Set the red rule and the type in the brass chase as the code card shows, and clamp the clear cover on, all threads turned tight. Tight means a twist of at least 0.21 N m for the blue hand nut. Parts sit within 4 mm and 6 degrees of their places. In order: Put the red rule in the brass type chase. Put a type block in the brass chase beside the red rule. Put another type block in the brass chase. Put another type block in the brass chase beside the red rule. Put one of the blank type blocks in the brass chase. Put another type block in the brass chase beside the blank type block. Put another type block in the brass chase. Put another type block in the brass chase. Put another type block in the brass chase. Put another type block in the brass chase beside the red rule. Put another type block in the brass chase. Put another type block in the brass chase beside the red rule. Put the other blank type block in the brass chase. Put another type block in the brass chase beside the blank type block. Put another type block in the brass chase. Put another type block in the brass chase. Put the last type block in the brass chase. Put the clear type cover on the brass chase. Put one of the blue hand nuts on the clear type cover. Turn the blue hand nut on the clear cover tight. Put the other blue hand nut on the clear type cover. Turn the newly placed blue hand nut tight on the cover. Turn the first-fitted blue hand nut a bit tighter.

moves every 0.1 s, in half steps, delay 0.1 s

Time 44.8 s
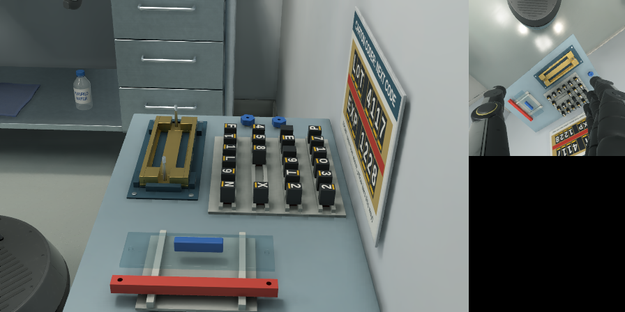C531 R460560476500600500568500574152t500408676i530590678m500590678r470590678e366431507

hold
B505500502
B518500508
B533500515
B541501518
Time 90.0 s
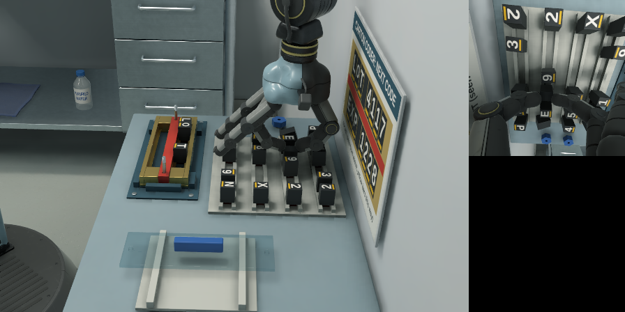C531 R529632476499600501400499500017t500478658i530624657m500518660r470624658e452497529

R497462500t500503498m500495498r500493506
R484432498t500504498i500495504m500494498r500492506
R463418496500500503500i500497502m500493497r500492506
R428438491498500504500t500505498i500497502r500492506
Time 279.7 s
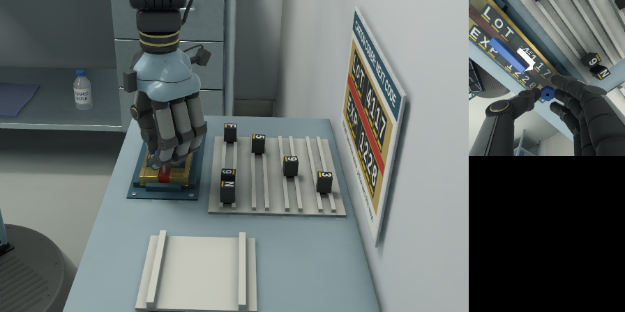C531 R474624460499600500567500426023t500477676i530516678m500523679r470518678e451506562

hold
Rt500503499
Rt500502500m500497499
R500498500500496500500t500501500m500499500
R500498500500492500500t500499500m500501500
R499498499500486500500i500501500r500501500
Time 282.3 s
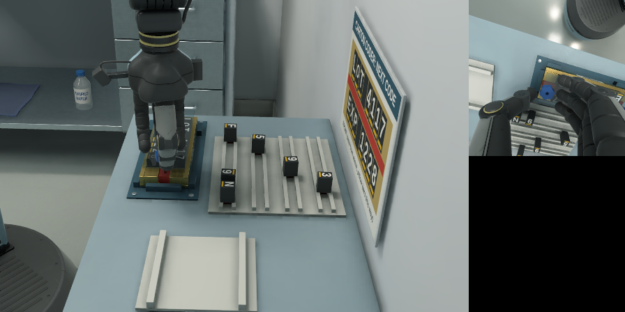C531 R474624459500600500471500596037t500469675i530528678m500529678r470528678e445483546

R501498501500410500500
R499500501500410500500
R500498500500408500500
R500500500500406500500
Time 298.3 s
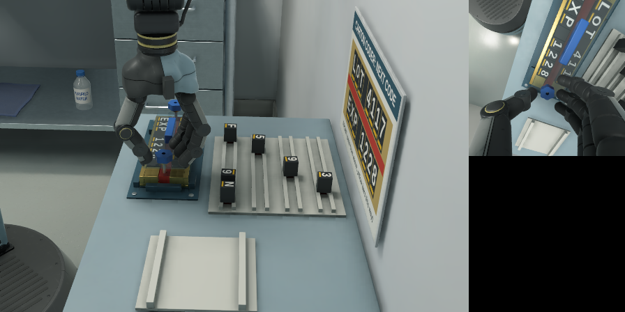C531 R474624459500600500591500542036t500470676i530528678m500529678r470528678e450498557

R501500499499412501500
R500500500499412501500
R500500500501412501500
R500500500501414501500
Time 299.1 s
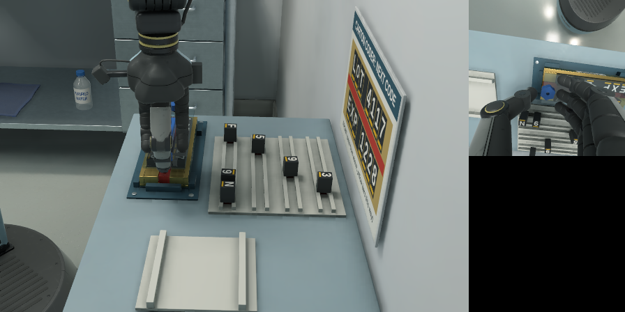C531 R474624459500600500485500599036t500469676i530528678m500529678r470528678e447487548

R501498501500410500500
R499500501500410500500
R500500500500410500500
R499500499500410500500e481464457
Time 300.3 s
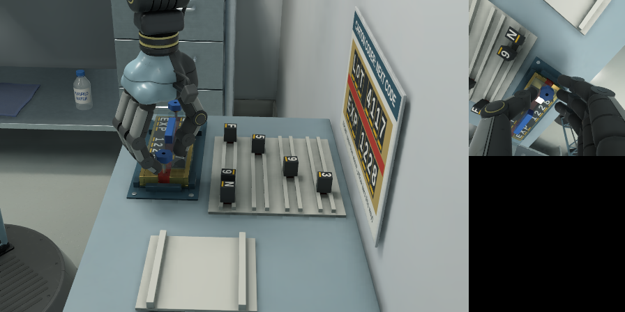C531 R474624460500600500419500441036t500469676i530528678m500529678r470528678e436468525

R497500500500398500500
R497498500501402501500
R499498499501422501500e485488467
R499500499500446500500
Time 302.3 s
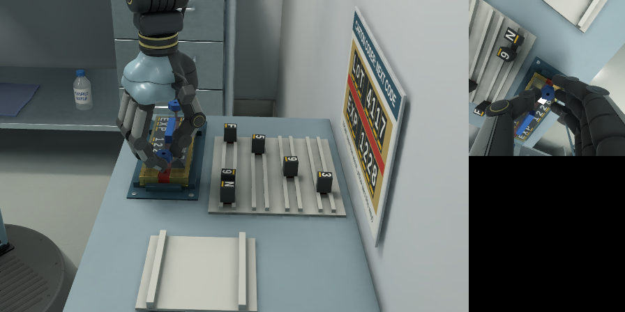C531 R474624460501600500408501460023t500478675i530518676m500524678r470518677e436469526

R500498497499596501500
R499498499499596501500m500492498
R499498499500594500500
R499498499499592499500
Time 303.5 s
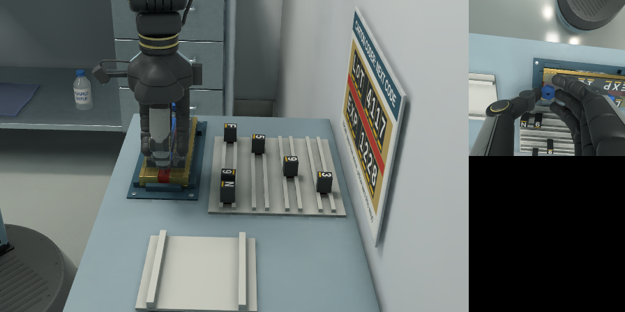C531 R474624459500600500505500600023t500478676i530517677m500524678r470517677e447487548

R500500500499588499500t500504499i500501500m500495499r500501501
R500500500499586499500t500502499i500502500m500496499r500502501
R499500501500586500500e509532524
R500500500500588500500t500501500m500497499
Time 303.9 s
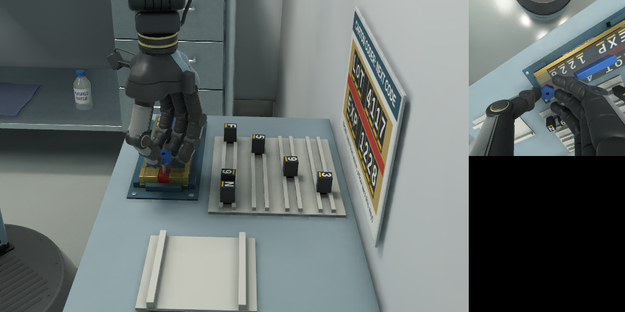C531 R474624459500600500563500577024t500477676i530518677m500524678r470519677e448493553

R500500500500588500500m500496499
R499500501500588500500t500503499
R499500501500588500500t500504498
R500500500500586500500
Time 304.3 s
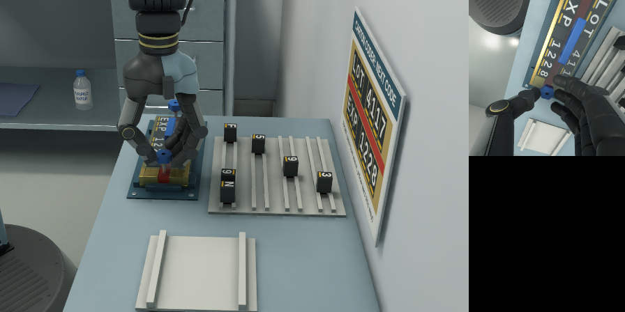C531 R474624459499600500597501524024t500476676i530519677m500524678r470520677e450499558

R500500500500584497500t500504499m500496499
R500500500500584497500t500506499i500499500m500495499r500499500
R500500503500584500500t500508498i500498500r500498500
R501500501500584500500e504524513
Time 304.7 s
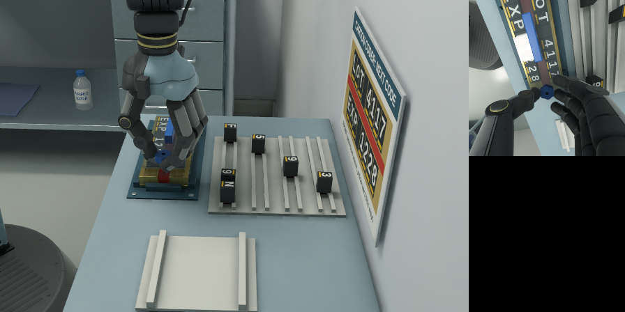C531 R473624459500600500593500463024t500477676i530519677m500523678r470519677e451503560

R501500501500570500500t500506498i500499500r500499500
R501500499500552500500t500504499i500501500m500496499r500501500
R501500499500528500500t500503499m500497499r500502500
Rt500502499i500502500
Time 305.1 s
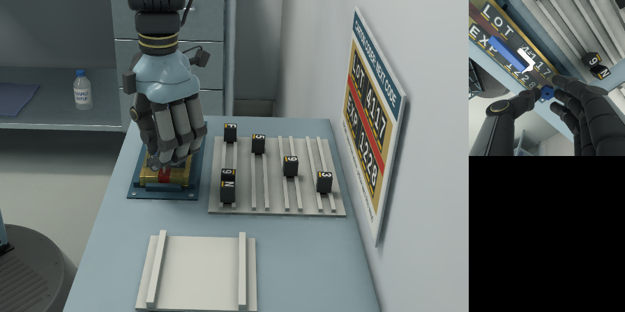C531 R474624460500600500567501426023t500477676i530518677m500523679r470518677e452507562

hold
Rt500502499m500498499r500501500
hold
R500498500500496500500t500501500m500499500
R500498500500492500500t500500501m500501500
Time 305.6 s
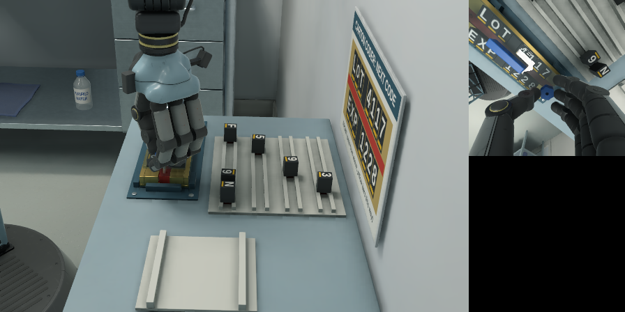C531 R474624459500600500566500425024t500476676i530520677m500523678r470520677e452508562

R500498500500486500500t500499500
R500500500500478500500i500501500m500501500r500501500
R499500499500460500500t500499499i500502500m500502500r500502500
R499500499500440500500t500497500i500504500m500503500r500503500e499492496
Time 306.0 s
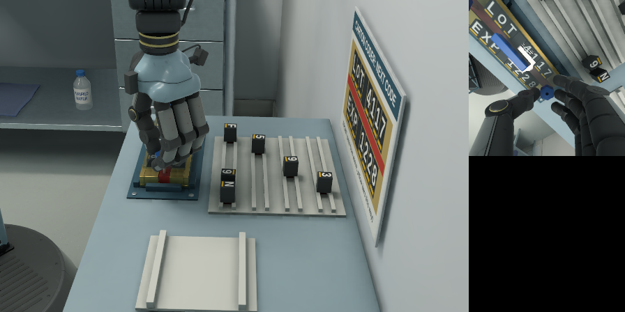C531 R474624460500600500575500434026t500475677i530520677m500524678r470521678e451507562

R499498499500426500500t500493500i500507500m500506500r500507500
R499500499500418500500t500494500m500504500
R499500499500416500500i500505501m500502500
R499500499500414500500
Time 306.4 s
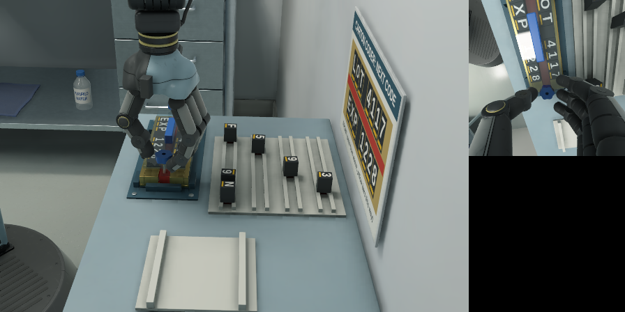C531 R474624459500600500599500483036t500470676i530526677m500529678r470527678e451503560

R500498500500414500500
R500498500501414501500t500500499i500501500
R501500499501412501500e496482487
R501500499500412500500
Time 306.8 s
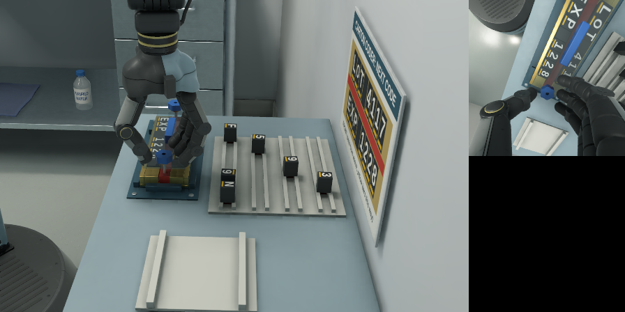C531 R474624459500600500589500545037t500469676i530528678m500529678r470528678e450498557

R500500500500412500500
R500498500500414500500r500501500
R501498499500414500500
R501500499500412500500
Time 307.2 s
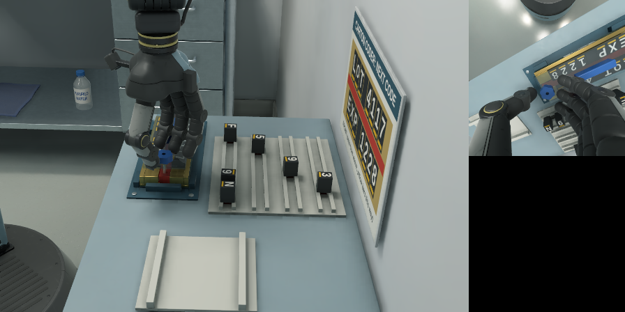C531 R474624459500600500545500589037t500469676i530528678m500529678r470528678e448493553

R500500500500412500500
R500500500500412500500
R500498500500414500500
R500498500499414501500
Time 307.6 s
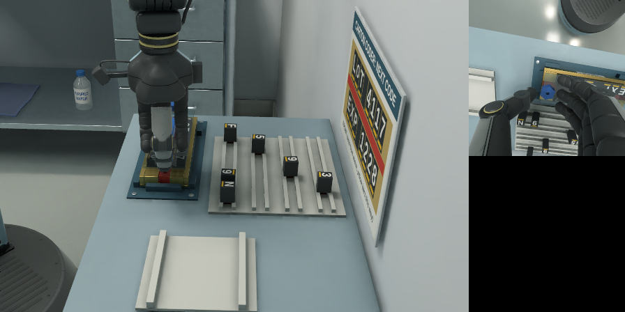C531 R474624459500600500482500598037t500469676i530528678m500529678r470529678e446487548

R501498501500412500500
R499500501500410500500
R499500499500408500500e488474473
R499500501500410500500
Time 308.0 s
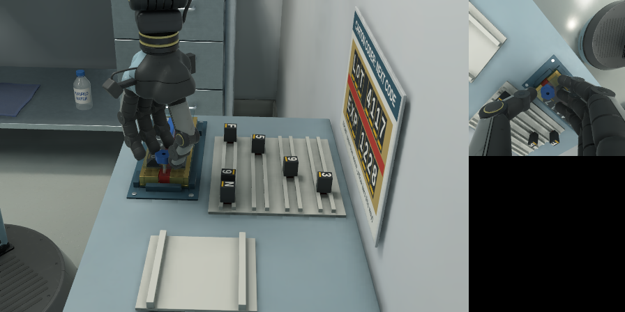C531 R474624459500600500426500568037t500469676i530528678m500529678r470529678e444480542

R500498503500410500500
R500498500500408500500
R500498500501406501500
R499500501501404501500
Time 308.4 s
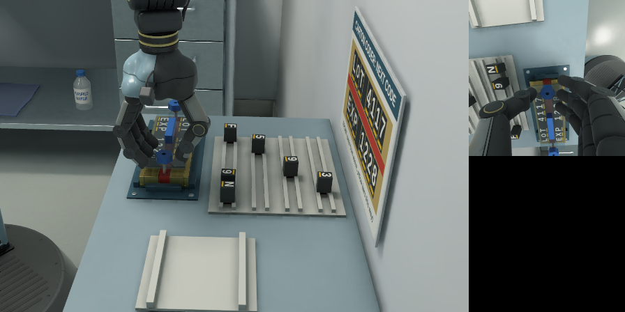C531 R474624460500600500400500507037t500469676i530528678m500529678r470529678e441475536

R499500501500402500500
R497500500500402500500
R499498499500402500500
R499500501500402500500
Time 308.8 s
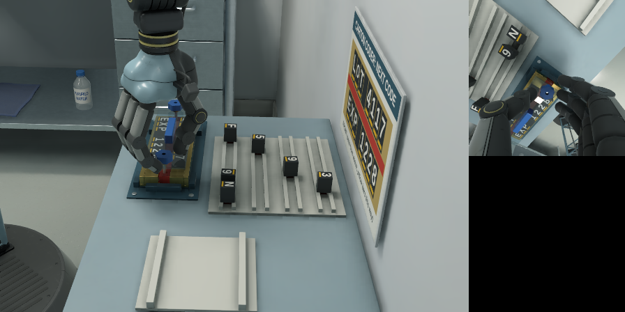C531 R474624460500600500420500440037t500469676i530528678m500529678r470529678e437469527

R499500501500400500500
R497500500501402501500
R499498499501422501500
R499500499501446499500
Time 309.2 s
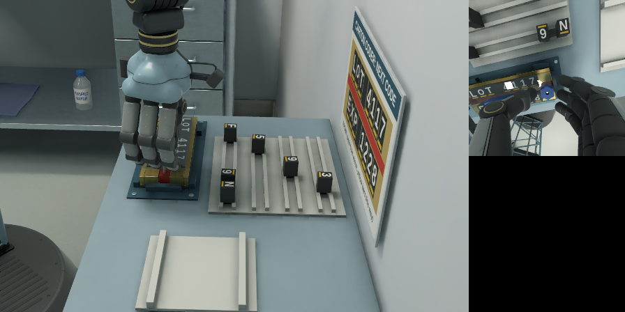C531 R474624460500600500479500402037t500469676i530528678m500529678r470529678e432464518

R499500501501472499500
hold
hold
hold
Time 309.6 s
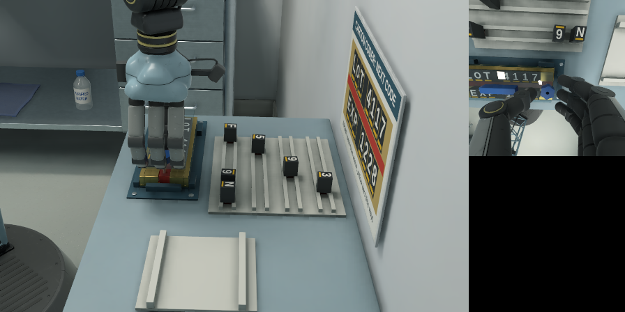C531 R474624460500600500497500400037t500469676i530528678m500529678r470529678e430462513

R501500499500506500500t500501500i500498500m500497499r500499500
R501502499500510500500t500504500i500495500m500494499r500496500
R503502500500514500500m500494500
R500500500500520500500t500504500i500495500r500496500
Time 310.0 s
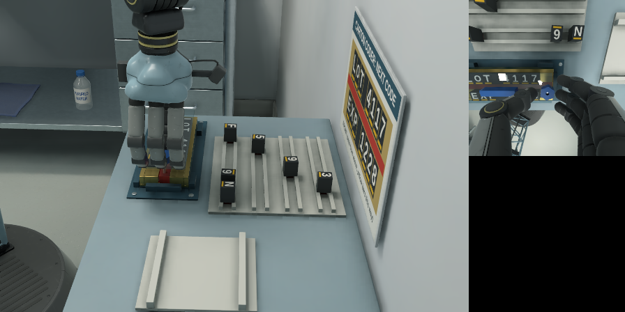C531 R474624460500600500492500400032t500471675i530526678m500526678r470527678e430463514

R499500499500540500500t500504500i500496500m500496500r500496500
R500500500500562500500t500504500r500496500
R501500501500582500500t500504500i500498500
R501500501499596501500t500501499r500501500
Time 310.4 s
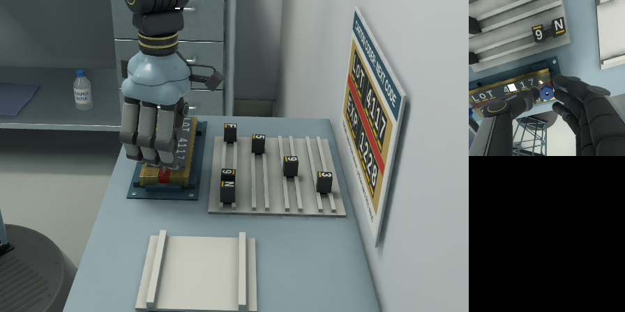C531 R474624460500600501459501409025t500475675i530521678m500523678r470522678e432464517

R500500500499602501500t500504498i500498499m500496498r500500499
R501500499499602499500t500507497i500496498m500494498r500498499
R501500499499598499500i500497499m500493498
R500500500500596500500i500497499
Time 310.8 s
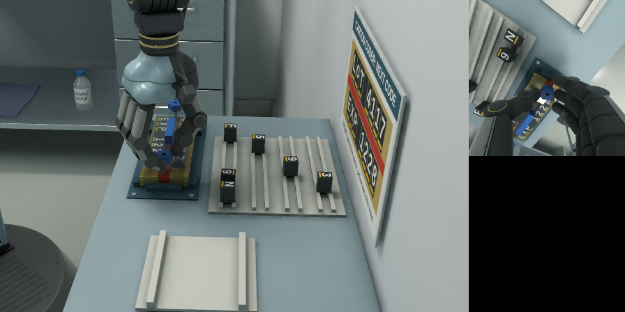C531 R474624460500600500408500460024t500477674i530519677m500524678r470521677e437469528

R500500500500596500500m500492498r500498500
R500500500500596500500
R500500500500594500500t500505499m500491498
R501500499500592500500
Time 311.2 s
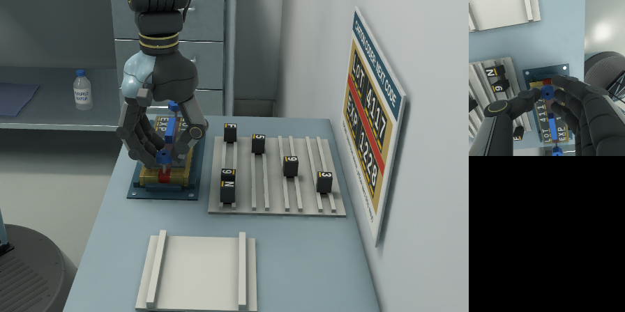C531 R474624460500600500404500529023t500477674i530517676m500524678r470519677e441475536

R501500499500592500500i500499500
R499500499500592500500t500505499m500490497r500499500
R500500500500590500500
R500502500500590500500i500499500
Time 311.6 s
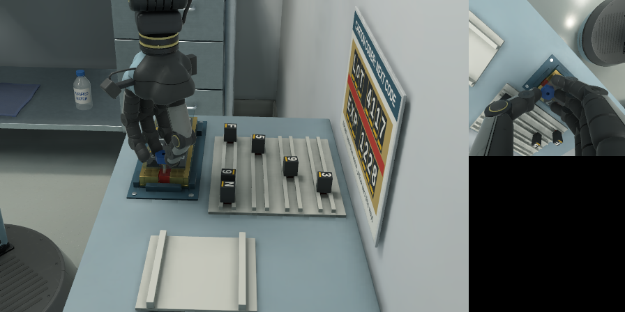C531 R474624459500600500443500582023t500478675i530516676m500524679r470519677e444482543

R500500500499590501500t500506499m500490497r500499500
R499500499499588501500i500499500m500489497
R500502500500588500500
R499502499499588499500i500499500r500499500
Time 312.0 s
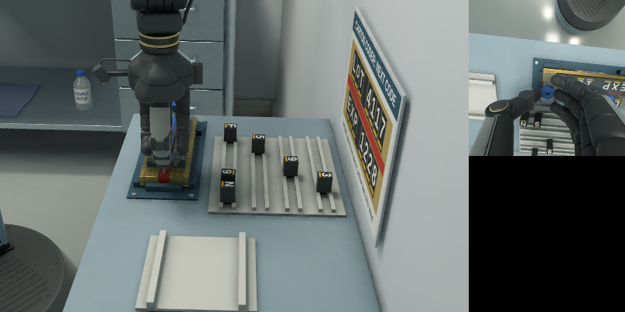C531 R474624459500600500505500600022t500478675i530515676m500523679r470518677e447488549

R500500500499588499500t500505498m500491497
R500502500500588500500t500503499i500500501r500501500
R499502499501588499500t500502500i500501501m500492498
R499502499501588499500r500502501e510530519
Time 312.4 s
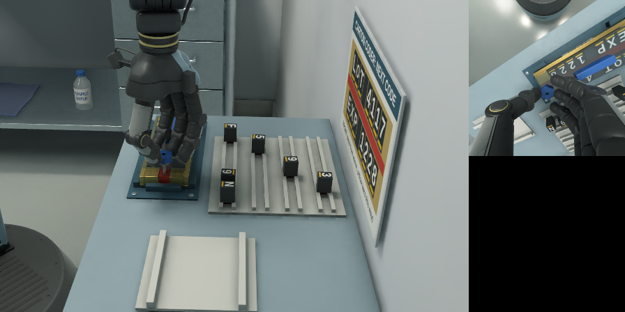C531 R474624459500600500564500577022t500478675i530515677m500523679r470518677e449494554

R500500500500588500500i500501500m500493498
R500502500500588500500t500502500
R499502499499586499500t500501499i500502500m500494498r500501500
R497502500499584499500r500501500
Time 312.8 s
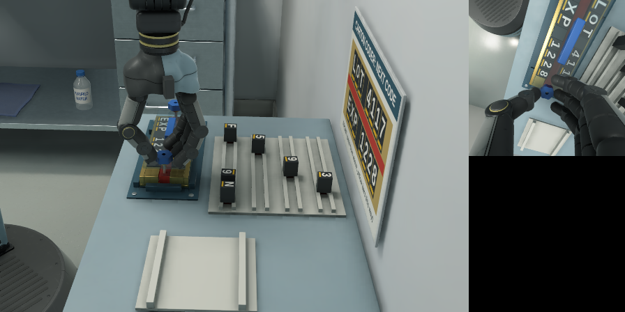C531 R474624459500600500597500524023t500477676i530516677m500523679r470519678e450500558

R499504501500572500500t500501500i500502501m500495499
R499502501501556499500t500503499i500500501m500493498
R499502501501534499500t500507498i500498500m500492498r500499500
Rt500510497i500497499m500491497r500497499
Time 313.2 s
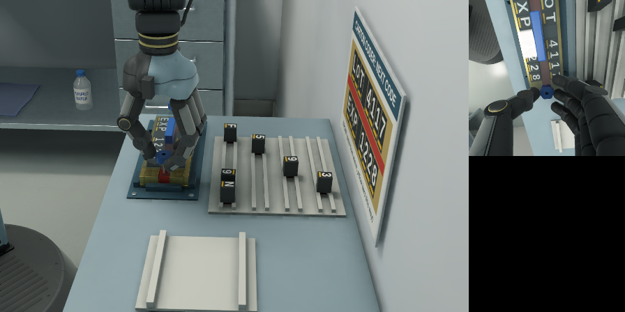C531 R474624459500600500597500477025t500475676i530518678m500522679r470520678e451504560

Rm500492498
R500500500500500500500t500504499i500501500m500494498r500499500
Rt500502500r500502501
Rm500495499
R500500500500496500500t500501500i500501500m500498500r500501500
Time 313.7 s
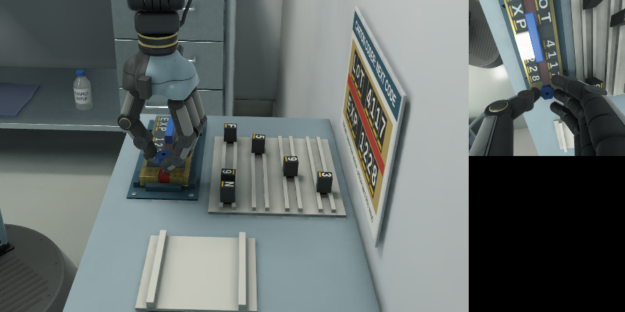C531 R474624459500600500596500474024t500476676i530517677m500523679r470519677e451504560

R500500500500492500500t500501499i500499499m500501500r500499499
R500500500500486500500t500500499i500499500r500499499
R499500499500480500500i500501500m500501500r500500499
R499500499500464500500t500499500m500501500r500501500
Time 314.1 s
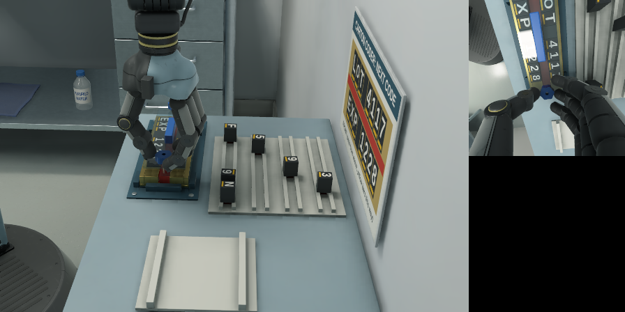C531 R474624459500600500598500481026t500475676i530516677m500524679r470518677e451503560

R500500497500444500500t500498500i500503500m500502500r500503500e499494496
R501498499500428500500t500494500i500507500m500505499r500507501
R500498500500420500500t500493500i500510501m500505499r500508501
R500498500500416500500t500496500m500503499r500507501
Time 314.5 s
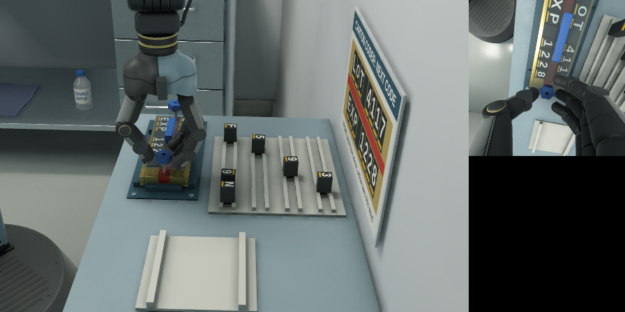C531 R474624459500600500597500524033t500472676i530521677m500527679r470522677e451501559

R499500499500414500500t500499500i500506501
R501500499499412501500m500499500
R501500499499412501500
R500500500501412501500
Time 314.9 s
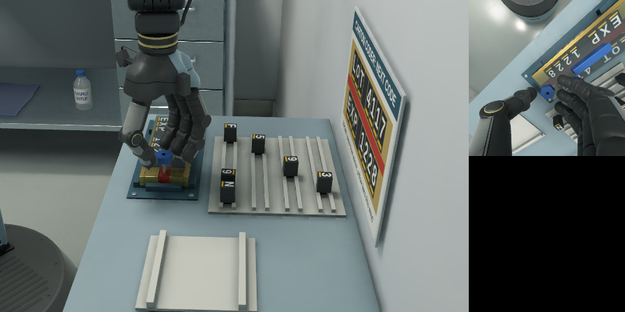C531 R474624459500600500564500577037t500469676i530528678m500529678r470528678e449496555

R500500500501412501500
R501498499500412500500r500501500
R503498500500412500500
R500498500500412500500
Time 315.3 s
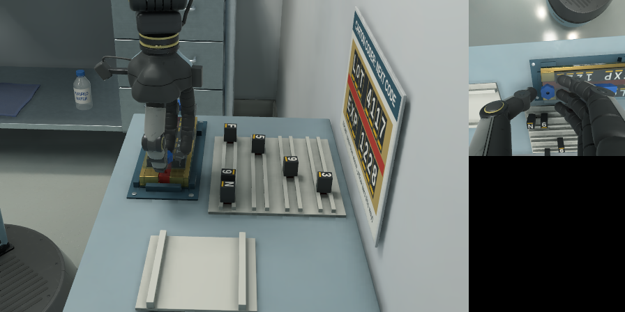C531 R474624459500600500505500600036t500469676i530528678m500529678r470528678e448490551

R500500500500412500500e491476479
R500500500500412500500
R501500501500410500500
R500498500500416500500
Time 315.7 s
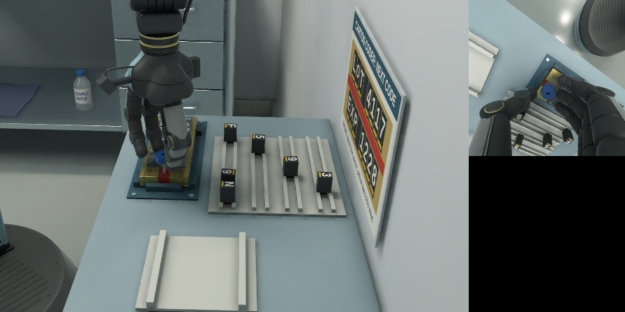C531 R474624459500600500444500583036t500469676i530528678m500529678r470529678e445484546

R499498499500434500500
R499500501500456500500
R500500500500480500500
hold
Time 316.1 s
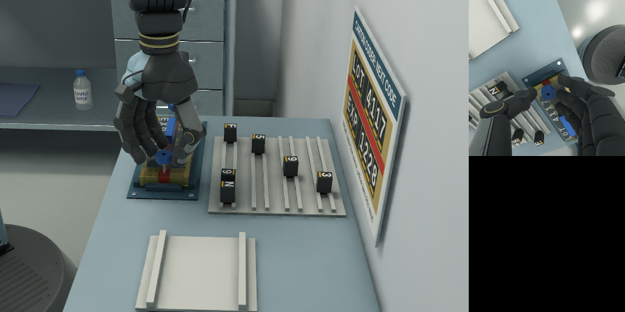C531 R474624459500600500414500552036t500469676i530528678m500529678r470529678e443479541

hold
R499504501t500501500i500499500m500499500
R497506503t500505500i500495500m500495500r500496500
Rt500508500i500492500m500492500r500493500
R500500500500502500500t500511500i500489500m500489500r500489500
